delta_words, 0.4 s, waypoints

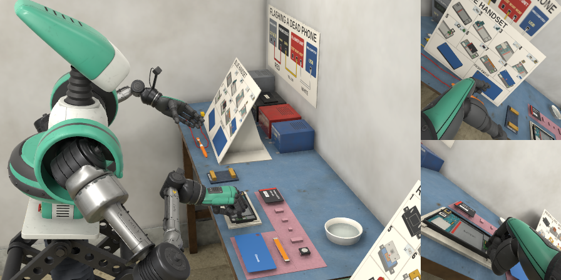R 49 817 1262, 45 89 7, 88 -46 13, 0, tips 21 44 80, 17 49 125, 6 44 75, -10 40 66, -22 39 60. L -101 700 1700, 52 42 -74, -69 -30 -66, 96, tips 15 12 123, 21 -106 124, 4 -106 125, -13 -107 122, -28 -104 102. Base. Camera 842, -2 42 91, 100 4 0

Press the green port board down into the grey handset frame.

R left 1 down 1 away 1 tipaway 0t500500500i500499500m500500500r500500500l500500500 L down 1t500500500m500500500 B500500499
